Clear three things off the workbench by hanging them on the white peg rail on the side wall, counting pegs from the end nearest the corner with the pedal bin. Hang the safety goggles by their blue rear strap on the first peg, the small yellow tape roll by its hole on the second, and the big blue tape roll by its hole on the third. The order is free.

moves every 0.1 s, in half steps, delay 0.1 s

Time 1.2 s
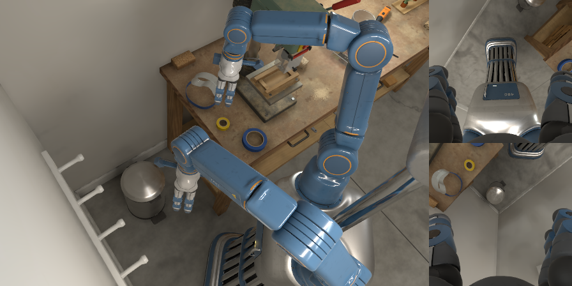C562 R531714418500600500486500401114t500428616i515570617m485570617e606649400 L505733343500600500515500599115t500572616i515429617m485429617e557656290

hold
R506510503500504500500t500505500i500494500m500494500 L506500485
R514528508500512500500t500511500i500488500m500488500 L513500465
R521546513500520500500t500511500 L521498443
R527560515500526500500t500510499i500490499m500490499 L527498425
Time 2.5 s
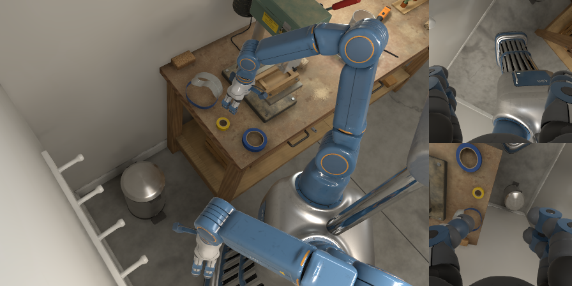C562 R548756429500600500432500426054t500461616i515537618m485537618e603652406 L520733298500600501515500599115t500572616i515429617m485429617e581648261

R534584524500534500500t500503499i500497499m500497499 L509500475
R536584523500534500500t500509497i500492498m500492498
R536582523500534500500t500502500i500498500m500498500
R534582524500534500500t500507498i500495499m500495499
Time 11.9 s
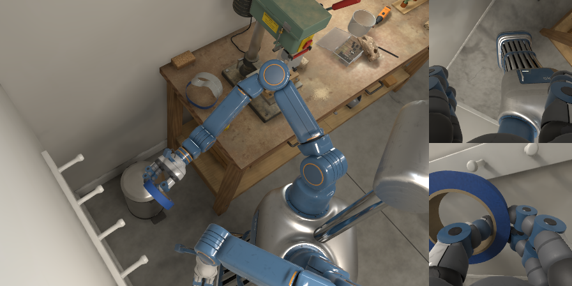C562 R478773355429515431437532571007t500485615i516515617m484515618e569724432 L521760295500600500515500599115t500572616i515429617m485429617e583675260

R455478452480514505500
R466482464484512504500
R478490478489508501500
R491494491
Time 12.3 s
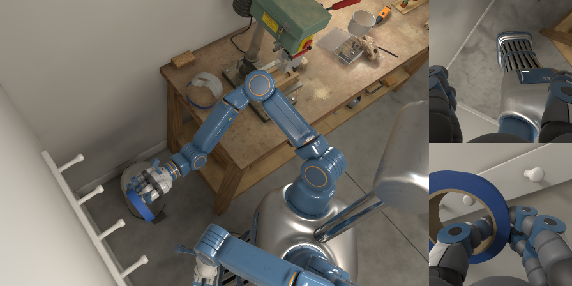C562 R467768344421501438444541572007t500485615i516515617m484515618e557727423 L521760295500600500515500599115t500572616i515429617m485429617e583675260

hold
hold
hold
hold
R493508483495502507500
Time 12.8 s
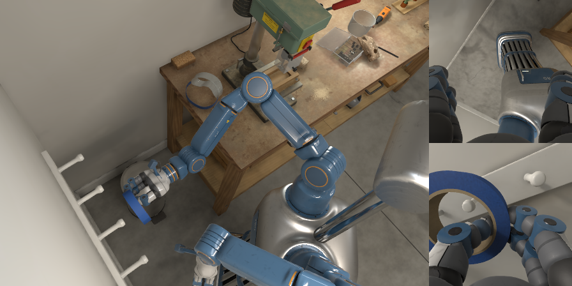C562 R466767343421501439445542572007t500485615i516515617m484515618e557727423 L521760295500600500515500599115t500572616i515429617m485429617e583675260

R485518469491502512500
R475524459489502513500e459564477
R466526455491504512500i494490494m505481486e457566469
R464520461495504507500
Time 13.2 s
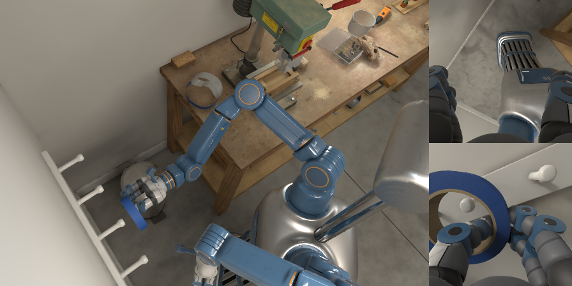C562 R463771337420491440443542570007t500485615i516515617m484515618e551736419 L521760295500600500515500599115t500572616i515429617m485429617e583675260

R465512467497500504500
R468506472
R471504477
R476506481
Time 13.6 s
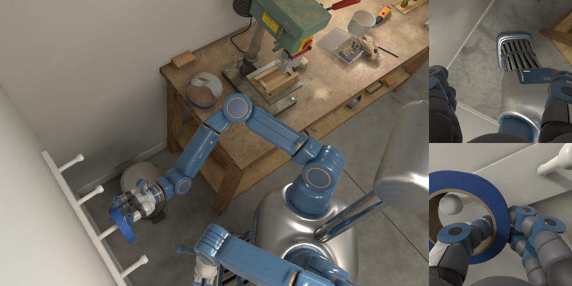C562 R454774329420487441442542570007t500485615i516515617m484515618e543745410 L521760295500600500515500599115t500572616i515429617m485429617e583675260

R480508484
R486512487
R491510491
R496506497
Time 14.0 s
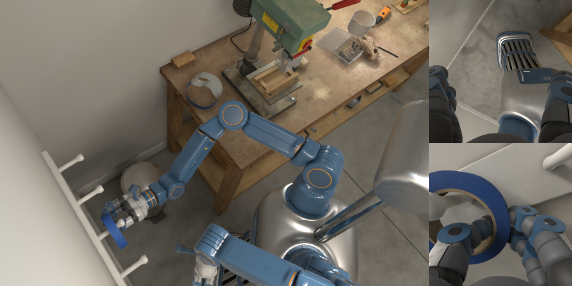C562 R450777326420487441442542570007t500485615i516515617m484514618e540748407 L521760295500600500515500599115t500572616i515429617m485429617e583675260

hold
hold
Rt500509495i496492495m502485490
Rt500503498i499497498m502495497
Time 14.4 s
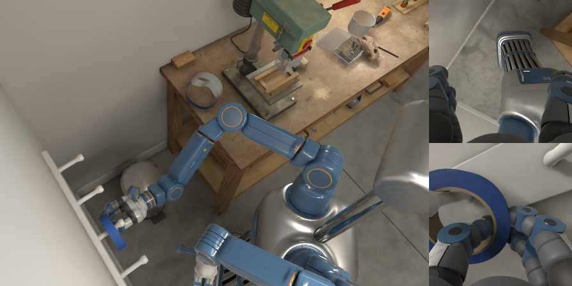C562 R449777326420487441442542570007t500485615i515516617m484514618e540748407 L521760295500600500515500599115t500572616i515429617m485429617e583675260

Rt500499500i500501500m500501500
Rt500499500i500501500
Rt500498500i500502500m501502500
Rt500498500i500502500m501502500
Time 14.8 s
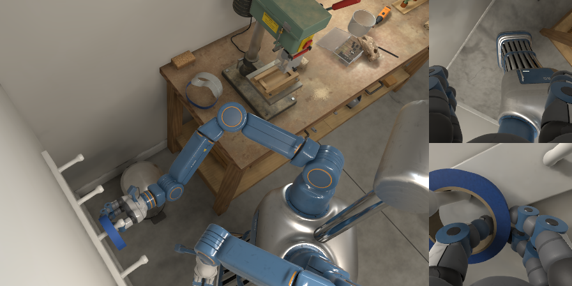C562 R449777326420487441442542570011t500483615i515517617m483516618e540748407 L521760295500600500515500599115t500572616i515429617m485429617e583675260

Rt500494500i500505500m501508500
Rt500487500i500511500m501516500
Rt500483500i500515500m501514499
Rt500482500i500518500m501514499
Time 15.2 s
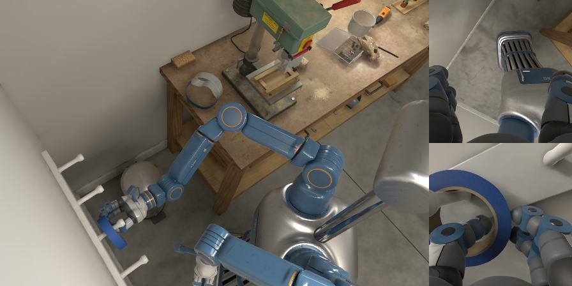C562 R449777326420487441442542570030t500473616i515525617m484526618e540748407 L521760295500600500515500599115t500572616i515429617m485429617e583675260

Rt500480500i500520500m500519499
Rt500486500
Rm500512500
hold
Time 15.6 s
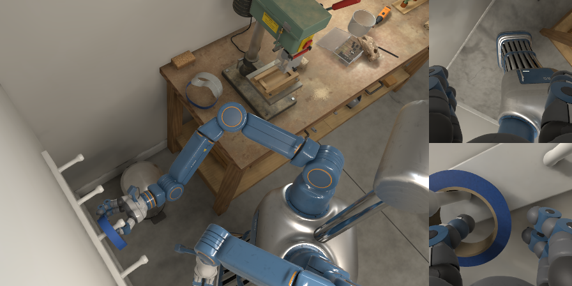C562 R449777326420487441442542570064t500455616i515543617m484542618e540748407 L521760295500600500515500599115t500572616i515429617m485429617e583675260

hold
hold
R503500501
R514502508
R527504519
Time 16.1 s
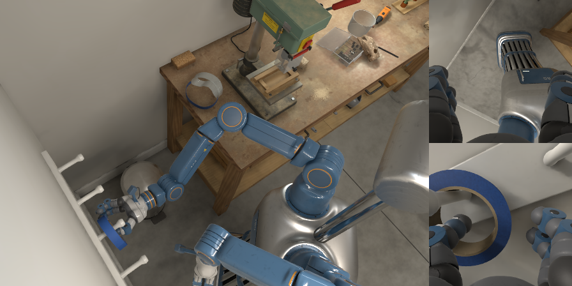C562 R450777326420487441442542570068t500454616i515545617m485545618e541748408 L521760295500600500515500599115t500572616i515429617m485429617e583675260

R543506531
R557508539e532490549
R568510551502500499500e543486561
R575514561505498497500e549482562
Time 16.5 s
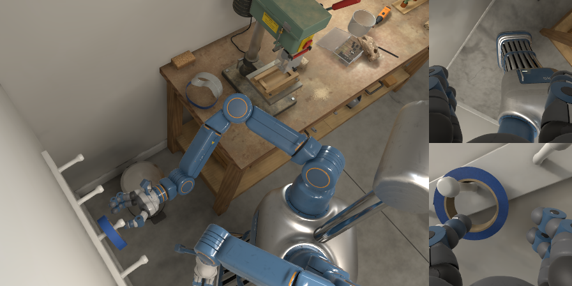C562 R462779335420488441442542570068t500454616i515545617m485545618e548745418 L521760295500600500515500599115t500572616i515429617m485429617e583676260

R576516570510494497500
R573522576515492494500
R565524578524488489500
R557524581530486488500
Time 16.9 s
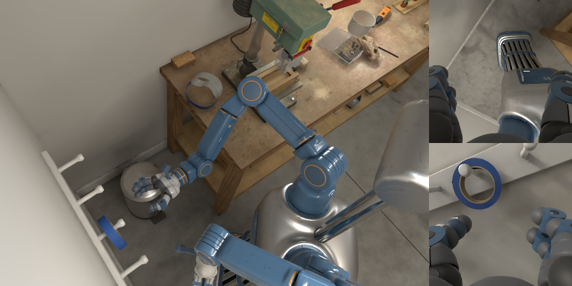C562 R478784351423499436440537571068t500454616i515545617m485545618e561736430 L521760295500600500515500599115t500572616i515429617m485429617e583675260

R553526582532484487500
R551528582532484487500
R549528583532484487500
R549526583531484485500
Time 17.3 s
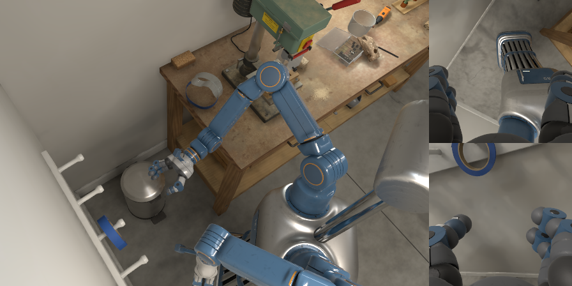C562 R488789367430519431436527572068t500454616i515545617m485545618e571726434 L521760295500600500515500599115t500572616i515429617m485429617e583675260

R550526580532484484500
R548526581533484486500
R548526581533484486500
R548526581532484487500
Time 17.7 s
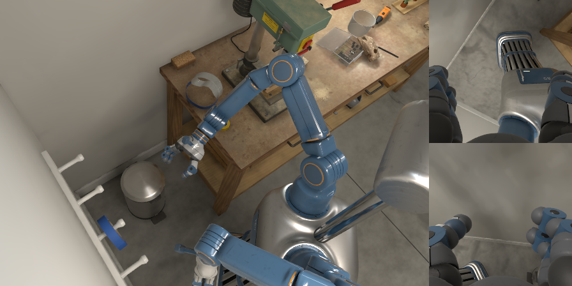C562 R500795387443545431429516569068t500454616i515545617m485545618e579710431 L521760295500600500515500599115t500572616i515429617m485429617e583675260

R548526581532484487500
R550526580532484484500
R549526583532484484500
R548526581533484486500
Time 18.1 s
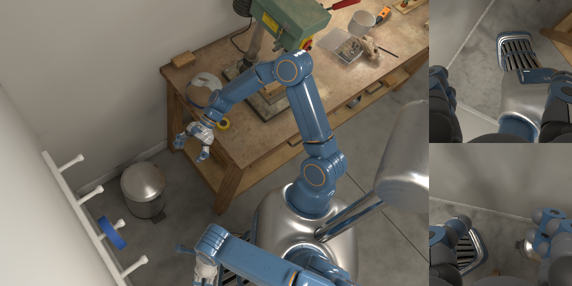C562 R510800402455564437423509564068t500454616i515545617m485545618e580705428 L521760295500600500515500599115t500572616i515429617m485429617e583675260

R549526578533484486500
R550526580532486487500
R548526581532486487500
R548526581533484486500
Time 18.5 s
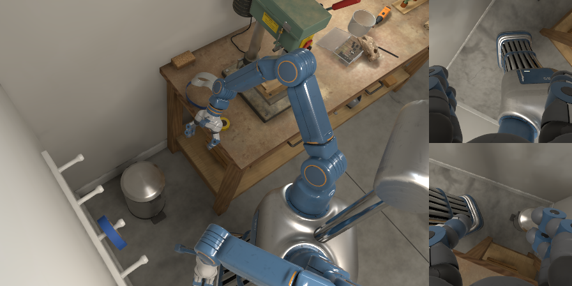C562 R520806420469581450417503556068t500454616i515545617m485545618e581702425 L521760295500600500515500599115t500572616i515429617m485429617e583675260

R549526578532484484500
R549526578531484485500
R549528578532484487500
R550528580532486487500
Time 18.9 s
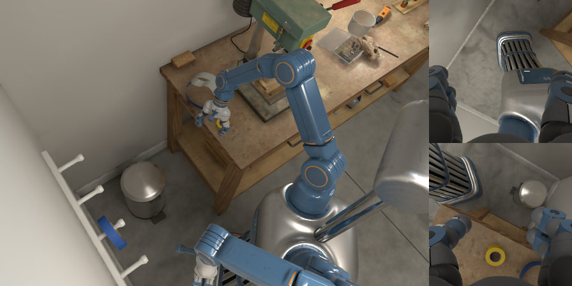C562 R532813439485594471410500545068t500454616i515545617m485545618e579702424 L521760295500600500515500599115t500572616i515429617m485429617e583675260

R549534578532486487500
R547544575532486487500
R543560565527486487500
R535574554524488489500
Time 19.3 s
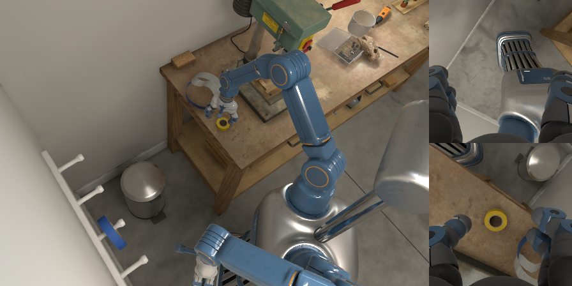C562 R541821454495599489407499536068t500454616i515545617m485545618e577705425 L521760295500600500515500599115t500572616i515429617m485429617e583675260

R523580537517494493500
R514576522510496497500
R508560509
R503544501
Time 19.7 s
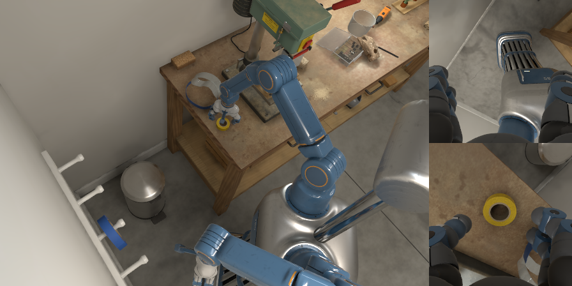C562 R546839461500600500405500531068t500454616i515545617m485545618e570718430 L521760295500600500515500599115t500572616i515429617m485429617e583675260

R502524499
hold
hold
hold
hold
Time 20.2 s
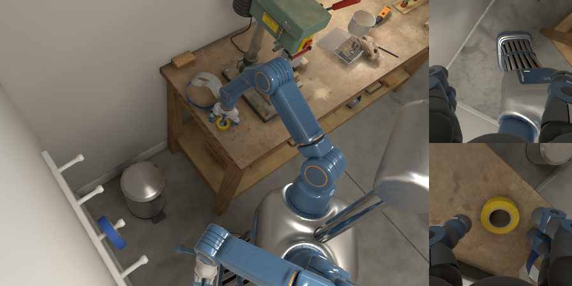C562 R546842461500600500405500531068t500454616i515545617m485545618e569720430 L521760295500600500515500599115t500572616i515429617m485429617e583675260

R504510511
R509522520
R509534516
R504538507
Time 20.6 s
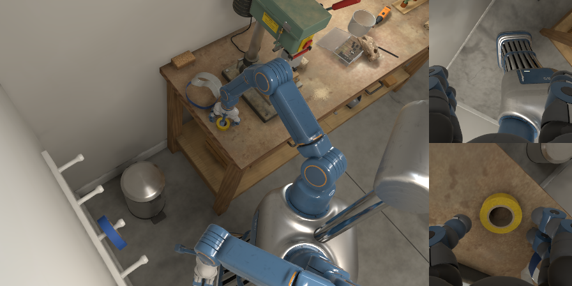C562 R548846464500600500405500531068t500454616i515545617m485545618e570725433 L521760295500600500515500599115t500572616i515429617m485429617e583675260

R500534500
R499524498
R500512500
hold
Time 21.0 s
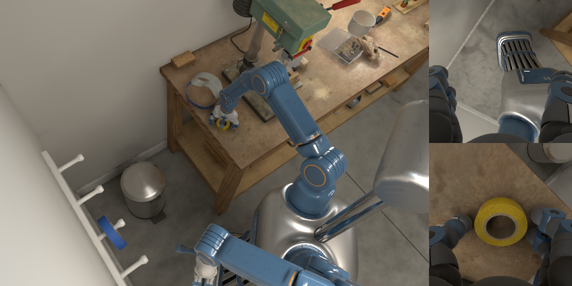C562 R547852464500600500405500531068t500454616i515545617m485545618e569730434 L521760295500600500515500599115t500572616i515429617m485429617e583675260

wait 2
Rt500503500i500497500m500497500
Rt500505500i500495500m500495500
hold
Rt500505500i500495500m500495500
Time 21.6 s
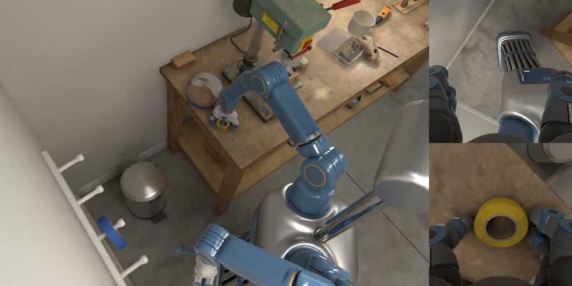C562 R548852464500600500405500531062t500457616i515542617m485542618e569730434 L521760295500600500515500599115t500572616i515429617m485429617e583675260

Rt500505500i500495500m500495500
Rt500505500i500495500m500495500
Rt500505500i500495500m500495500
Rt500499500i500495500m500500499
Rt500505499i500497499m500495499
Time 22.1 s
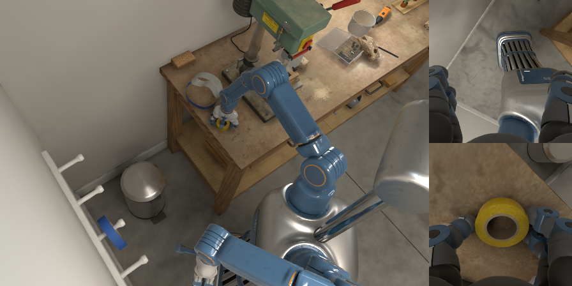C562 R547852464500600500405500531054t500461616i515537618m485539618e569730434 L521760295500600500515500599115t500572616i515429617m485429617e583675260

Rt500510497i500493498m500491498
R500498500t500516496i500490497m500488497
R500482500m500488497
R500460500i499489497m500487497
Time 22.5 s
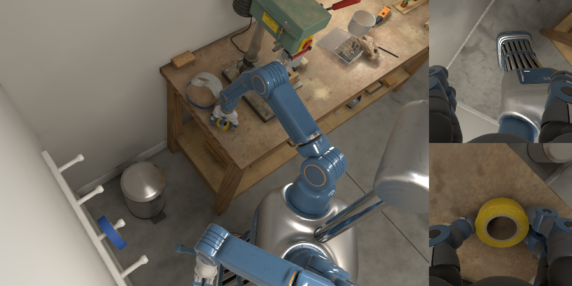C562 R547850464500600500405500531052t500463615i516536617m484538617e569728434 L521760295500600500515500599115t500572616i515429617m485429617e583675260

R499438498
R498424497
R491412489497500504500m501487497
R480406477495498507500
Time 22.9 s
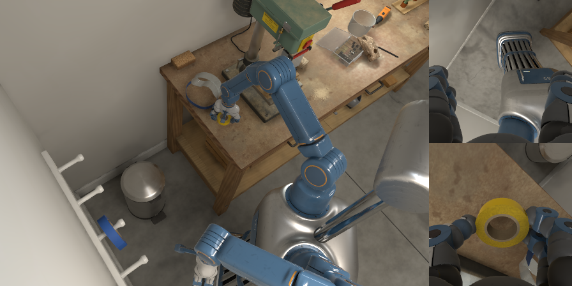C562 R546835463499600499405499531052t500463615i516536617m484538617e573715430 L521760295500600500515500599115t500572616i515429617m485429617e583675260

R468412463492496514500
R454422450490496519500
R446438441488496523500
R438450434487496526500
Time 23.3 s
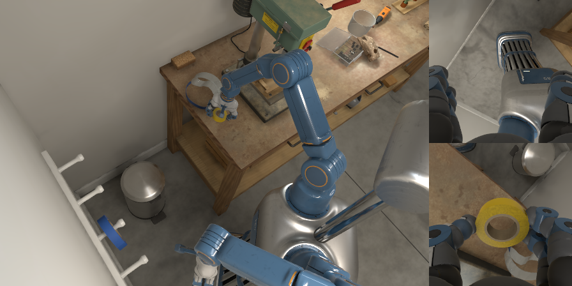C562 R537817453485599492405488528052t500463615i516536617m484538617e580703425 L521760295500600500515500599115t500572616i515429617m485429617e583675260

R436458431485494527500
R436460431485494527500
R436460431486494528500
R435462429484494529500
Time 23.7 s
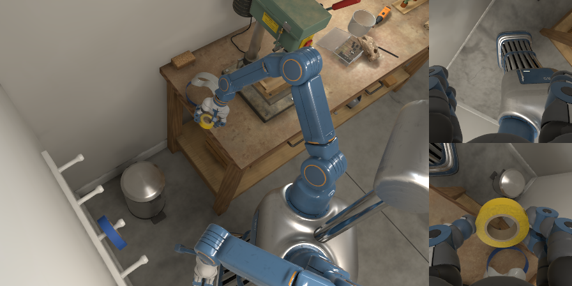C562 R525810440469593483407474527052t500463615i516536617m484538617e584700425 L521760295500600500515500599115t500572616i515429617m485429617e583675260

R435462429484494529500
R434462432486496528500
R434462432486496528500
R435460429483494528500
